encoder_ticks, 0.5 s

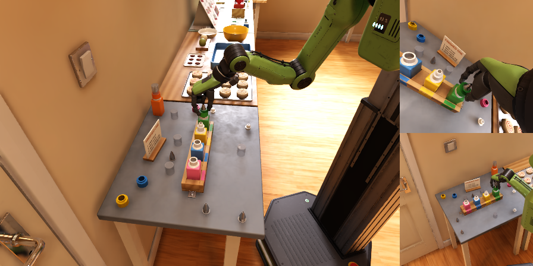R joints 5 15 114 -85 26, 495 -262 118, 0 0 -100, 92 -38 0, 8, tips -1 29 125, 31 60 125, 6 44 70, -10 42 62. Torso joints 803. Base. Camera 698 462 657, -19 -73 -65, -96 27 -2
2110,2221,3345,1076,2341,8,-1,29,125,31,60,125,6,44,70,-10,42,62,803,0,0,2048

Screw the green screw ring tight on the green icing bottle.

2110,2222,3345,1076,2341,0,17,41,122,21,47,119,6,44,70,-10,42,62,803,0,0,2048
